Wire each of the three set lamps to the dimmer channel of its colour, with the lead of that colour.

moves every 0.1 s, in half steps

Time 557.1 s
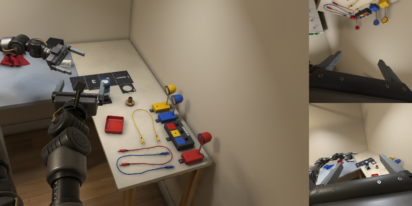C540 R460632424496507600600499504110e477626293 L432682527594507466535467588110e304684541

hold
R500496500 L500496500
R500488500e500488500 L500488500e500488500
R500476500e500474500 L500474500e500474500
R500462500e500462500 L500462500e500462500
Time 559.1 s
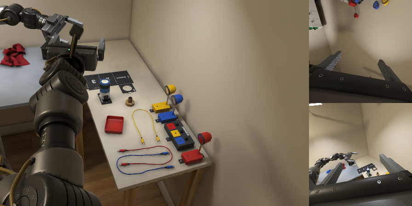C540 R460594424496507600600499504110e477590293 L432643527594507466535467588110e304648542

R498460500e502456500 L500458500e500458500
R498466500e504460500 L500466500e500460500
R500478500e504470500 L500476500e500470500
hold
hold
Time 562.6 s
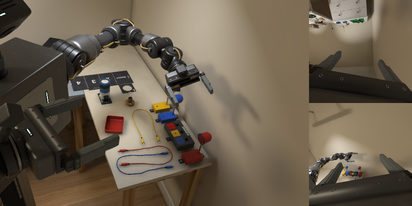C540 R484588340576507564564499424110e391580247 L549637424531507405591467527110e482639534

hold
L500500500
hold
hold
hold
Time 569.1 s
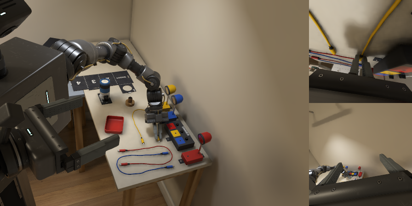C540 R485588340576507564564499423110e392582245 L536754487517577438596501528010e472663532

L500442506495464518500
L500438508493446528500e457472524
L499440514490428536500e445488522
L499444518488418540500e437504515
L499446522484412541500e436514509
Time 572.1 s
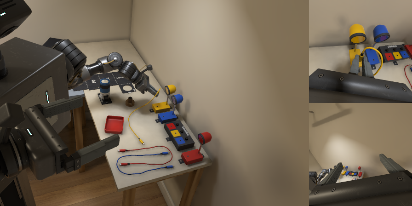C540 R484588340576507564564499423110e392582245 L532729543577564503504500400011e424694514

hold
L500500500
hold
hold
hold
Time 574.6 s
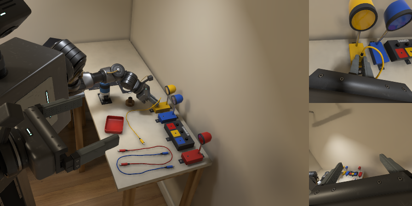C540 R484588340576507564564499423110e392582245 L535745544576564503504500400011e428699510

L506508500
L502510500
L500510500
hold
hold
L500508500
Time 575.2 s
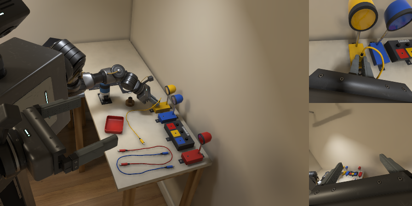C540 R484588339576507564564499423110e392582245 L536746544577564503504500400011e429699510

hold
L500512500
L500516500
L500522500
L500528500
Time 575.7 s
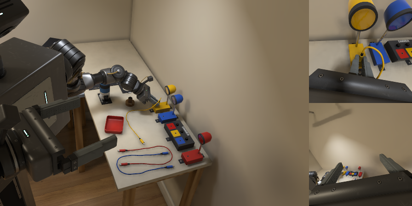C540 R483588339576507564564499423110e392582245 L536746544578563503504501400011e429699510

L500530500
L498530500
hold
hold
L498532500
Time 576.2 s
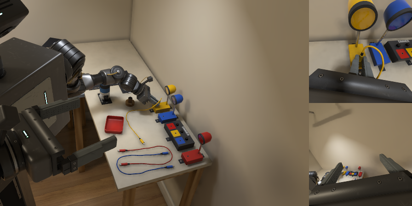C540 R483588339576507564564499423110e392582245 L536746544579562504504501400011e429700509

L498534500
hold
L496532500
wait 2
L496534500
L496536500
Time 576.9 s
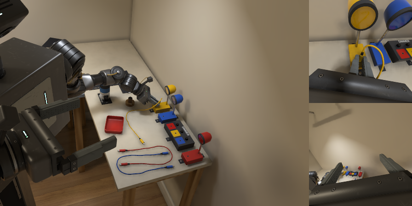C540 R483588339576507564564499423110e392582245 L536747544579561504504501400011e430700509

hold
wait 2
L496524500
L496516500
L496506500e502500500
L496500500
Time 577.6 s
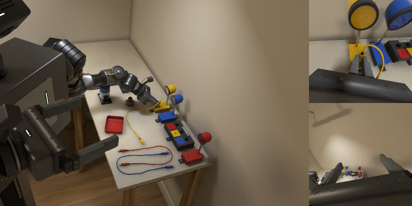C540 R484588339576507564564499423110e392582245 L536747544578563503504501400011e430700509

L496498500
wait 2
L496498500500500502510
L496500500500500502495
L496500500500500500495
L496500500500500500495
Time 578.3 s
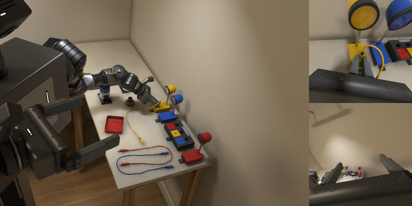C540 R484588340576507564564499423110e392582245 L536747544577564503504500400011e430700509

hold
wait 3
L496506500
L496512500
L496518500
L496524500
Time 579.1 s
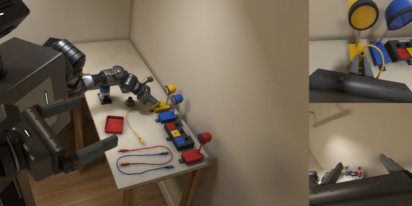C540 R484588339576507564564499423110e392582245 L536747544578562503504501400011e430700509

hold
hold
L496516500
L496508500
L496504500
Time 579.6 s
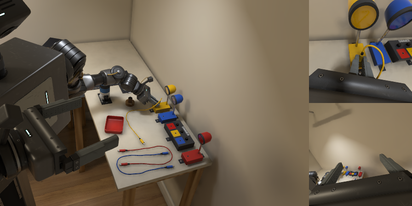C540 R484588339576507564564499423110e392582245 L536747544578563503504500400011e430701509

L496500500
hold
hold
L498500500500500502507
hold
hold
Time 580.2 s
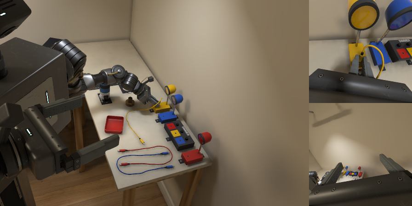C540 R484588340576507564564499423110e392582245 L536747544577564503504500400011e430700509

L498502500
L496502500500498502507
L494502500
L492504500
L492504500500500502507
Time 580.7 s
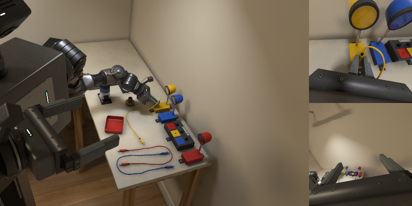C540 R484588339576507564564499423110e392582245 L536747544577564504504500400012e430700509

L494506500
L494508500
hold
hold
hold
L498506500500500502490
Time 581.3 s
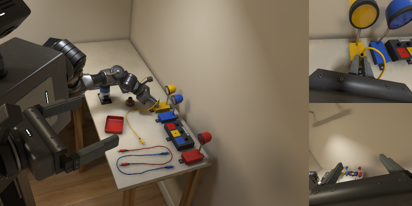C540 R484588339576507564564499423110e392582245 L535747544577564504504500400011e429700509

L500504500500500500500
L500504500500500498500
L500504500500500496500
L500506500500500494500
L500506500500500494500
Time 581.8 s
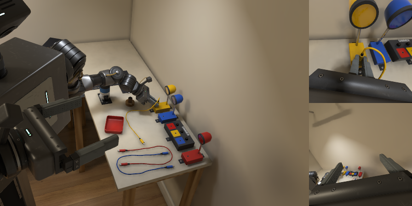C540 R484588339576507564564499423110e392582245 L535747544579561504504501400011e428701508

L500512500
L500516500
L500520500
L500522500
L502522500
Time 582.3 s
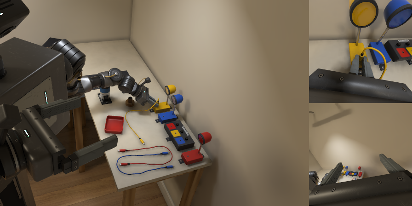C540 R484588339576507564564499423110e392582245 L535748544581558504504501400011e428702506

hold
hold
hold
L502510500
L500504500
L500500500
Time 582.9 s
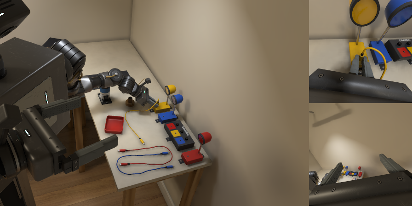C540 R484588339576507564564499423110e392582245 L535748544580559504504501400011e428702506

L500496500
L500496500500500500500
hold
hold
L500496500500500500516
hold
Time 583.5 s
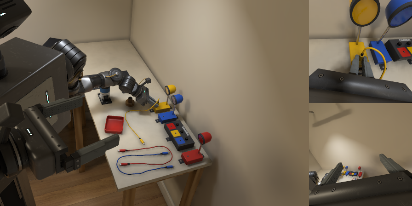C540 R484588340576507564564499423110e392582245 L535748544580560504504501400011e428702507

hold
hold
L498500500
L496498500
L484490497502502500500
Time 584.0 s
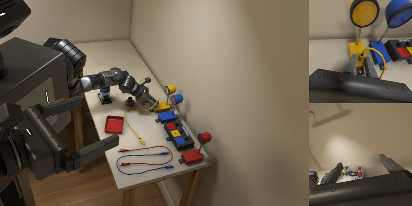C540 R484588340576507564564499423110e392582245 L535748544580560504504501400027e428702507

L468478495508508500500
L454466490518520503500
L447458484532538503500
L445456477548554504503
L447456472558566505500
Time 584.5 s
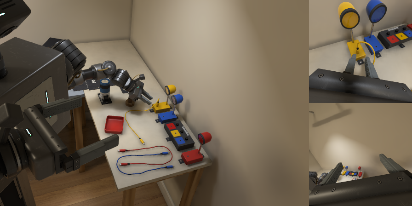C540 R484588339576507564564499423110e392582245 L524739541579562498481522404027e416694511

L452456466562572503500
L456456462562576501500
L456458458560578499500e467442531
L458458456560578495500e475464515
L460462452558578491500e484492497
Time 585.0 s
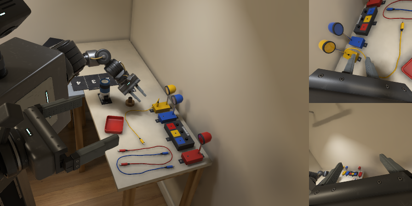C540 R484588340576507564564499423110e392582245 L512728531572567483433562460030e405679520

L462466448555580488503e488496495
L465470442555582486500e488492499
L467476438553582484500e486480507
L471482433551582480500
L473488429549584476500
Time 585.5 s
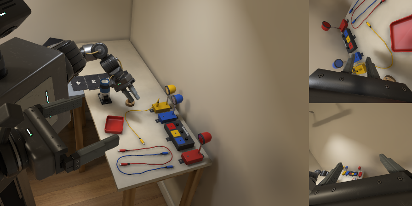C540 R484588340576507564564499423110e392582245 L503721516563571468442570541033e401676520

L479496427547582474500
L485502427545584472500
L495510430543584470500
L507520436542582466500
L519528445538582464500
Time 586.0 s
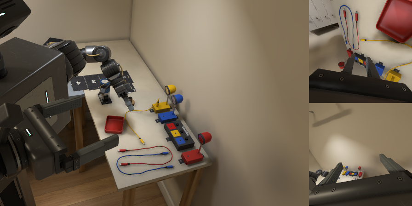C540 R484588339576507564564499423110e392582245 L500722498552572454508549587033e404673523

L530536457536584462500
L538544468534584460500e573514521
L539552476532580457500
L535554482526568463500
L525552485519554471500
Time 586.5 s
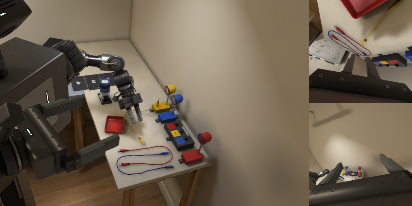C540 R484588340576507564564499423110e392582245 L509734490540571442575511565033e420676528

L515542489513534481500
L506526492506516490500
L502512496502506496500
hold
hold
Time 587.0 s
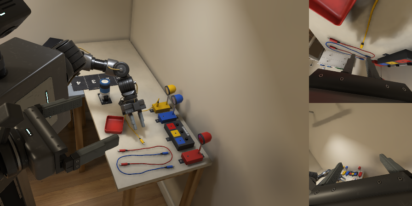C540 R484588340576507564564499423110e392582245 L511741488537570440585500552033e426677529

hold
hold
L502506496
L504516490
L513532481500498500500
L519544473
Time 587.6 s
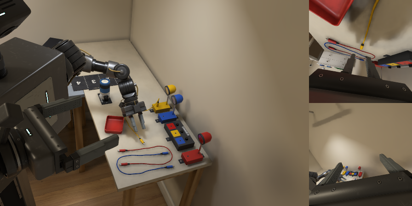C540 R484588340576507564564499423110e392582245 L512744486537570440585500553033e427679527

L521550471500496500500
L517548473
L509540482
L504530492
L502518498e504514490
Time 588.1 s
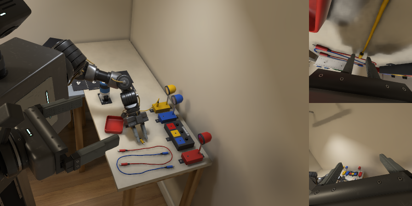C540 R484588340576507564564499423110e392582245 L516755481538570440584500554033e431686523

L502510498
L500504498
hold
L500502500500500500468
hold
hold
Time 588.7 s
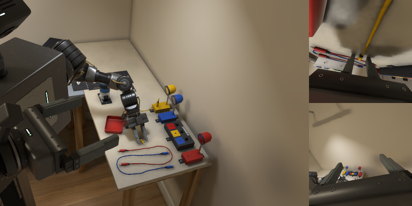C540 R484588339576507564564499423110e392582245 L516756481538570440584500554026e431687522

hold
hold
hold
hold
hold
L500498500
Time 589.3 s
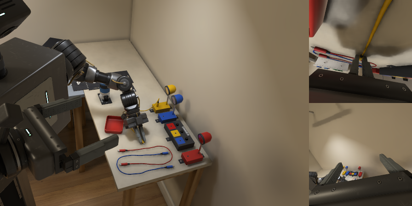C540 R484588339576507564564499423110e392582245 L516756481539570440584500554011e431688522

L500492500500498502500
L502474500498492506500
L502454500496484510500
L504436502489466520500
L504428502483448531500
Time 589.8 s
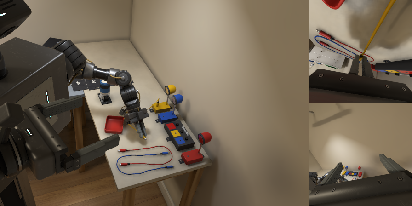C540 R484588340576507564564499423110e392582245 L517745481541572444573511568011e429685524

L508428502474434539500
L510430504470424543500e486500495
L512432505466418542500
L514432505466416542500
L512432505464416540500
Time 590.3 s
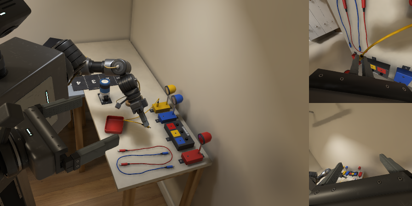C540 R484588340576507564564499423110e392582245 L520728482550574455505549587011e426684524

L514432507462416536500
L516434507460416534500
L520434507458414532500
L526436507457414528500
L532440507455414526500e538442540
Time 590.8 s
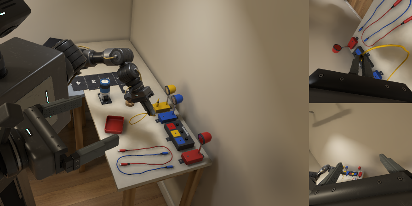C540 R484588340576507564564499423110e392582245 L525711484558575469437566542011e431677529

L540448510453414524500e548434542
L548460510453416520500e557446531
L559478513451414518500
L563496515449416514500
L559518515447416512500
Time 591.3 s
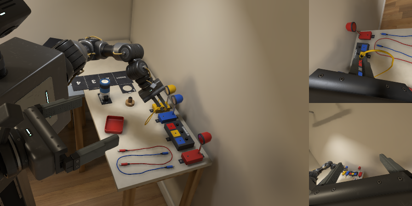C540 R484588339576507564564499423110e392582245 L538705487564574482426555461011e445666536

L553534514448416510500
L543548512448414508500
L536554510448416504500
L532562509446418500500
L532562507448424498500
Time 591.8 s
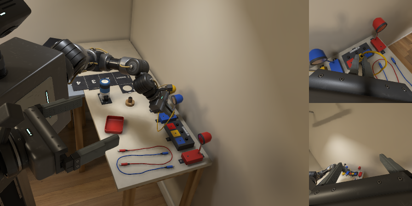C540 R484588340576507564564499423110e392582245 L549718490569572497477519405011e450677530

L530556505458440498500
L528548503470456497500
L520534503484476497500
L512518501492490498500
L506504500498498500500
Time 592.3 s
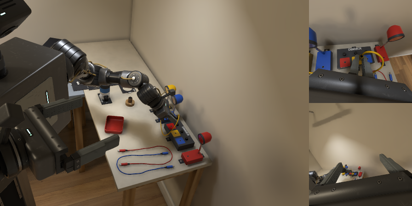C540 R484588339576507564564499423110e392582245 L554727491571571503504500400011e449691519

hold
hold
hold
hold
hold
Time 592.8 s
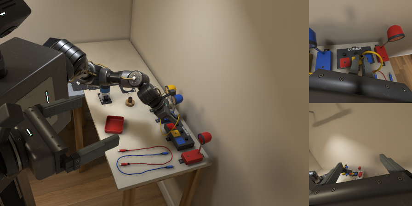C540 R484588340576507564564499423110e392582245 L554727491570571503504500400011e449691519

hold
L500508502
L504520502
L508542504
L514556505
L512556505
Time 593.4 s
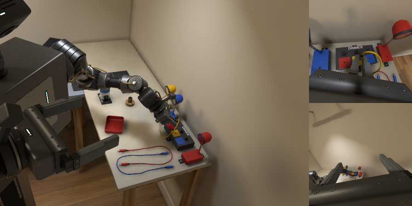C540 R484588340576507564564499423110e392582245 L556734492570571503504500400011e447695515

L508546502
L502534502
L500528500
L498522500
L500516500
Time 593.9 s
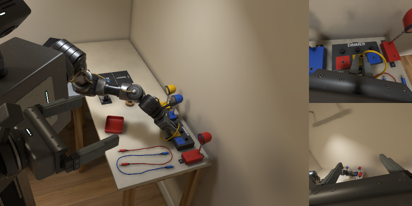C540 R484588340576507564564499423110e392582245 L557743492570571503504500400011e445699511

L500512500
L500510500
L500510500
hold
hold
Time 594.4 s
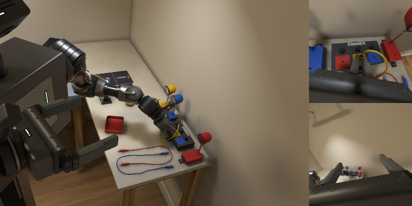C540 R484588339576507564564499423110e392582245 L557744492571570503504500400011e445700511

hold
L500514500
L500520500
L500524500
L500528500
hold
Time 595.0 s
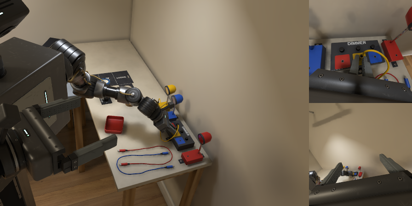C540 R484588339576507564564499423110e392582245 L557746492572570503504500400011e444701510

hold
L500514500
L500510500
L500504500
L498498500
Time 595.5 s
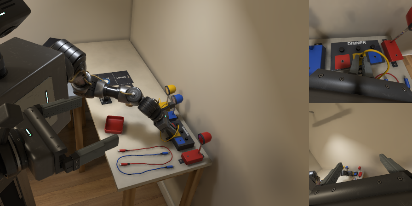C540 R484588340576507564564499423110e392582245 L557746492571570503504500400011e444700510

hold
hold
hold
L498498498500500500516
hold
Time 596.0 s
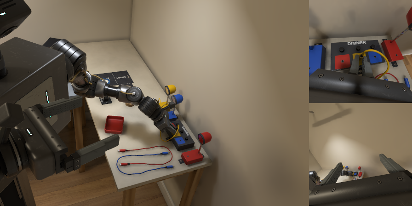C540 R484588340576507564564499423110e392582245 L557746492571571503504500400012e445700510

hold
L500498500
L500498500
L498496500
L492492500
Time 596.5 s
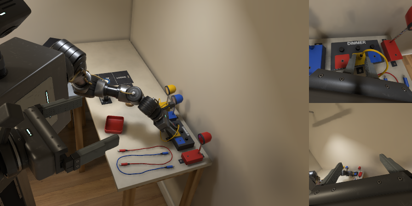C540 R484588340576507564564499423110e392582245 L556745492570571503504500400027e444700510

L480478497498500502500e491484520
L466460490494500506503
L459438474489502514500
L460426460483502521500
L462424448481504531500e603400573
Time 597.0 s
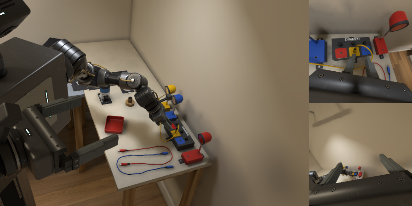C540 R484588340576507564564498423110e392582245 L548732486563577495503491400030e447692519

L461434440478506539503e630358580
L447450436478506549500e635326574
L425470431479506557500e622326550
L407488436483508563500e607346521
L398504449489508566500e584410494
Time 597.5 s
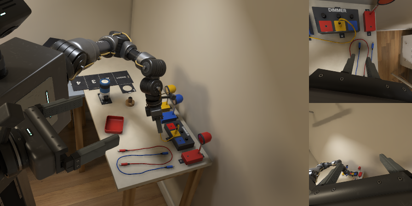C540 R484588340577507564564499423110e392582245 L531723470523595479505477403033e477654533

L401516465493506568500e563478477
L409524478497504566500e554518466
L422528488501504562500e554516464
L438526495506504554500e560494465
L448524498508502550500e560486465
